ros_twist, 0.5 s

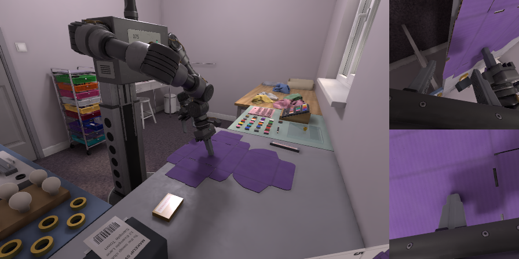R 536 -61 778, 35 -1 -93, -1 -100 1, 0. L 356 44 819, 51 -60 -62, 77 -1 64, 62. Base. Camera 834 -732 1197, -46 80 -39, 86 51 2

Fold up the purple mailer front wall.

right_twist: {linear: {x: -0.028, y: -0.001, z: 0.000}, angular: {x: 0.00, y: 0.00, z: 0.00}}
right_gripper: {position: 0.000}
left_twist: {linear: {x: 0.033, y: -0.035, z: -0.073}, angular: {x: 0.00, y: 0.00, z: 0.00}}
left_gripper: {position: 0.062}
cmd_vel: {linear: {x: 0.000, y: 0.000}, angular: {z: 0.000}}
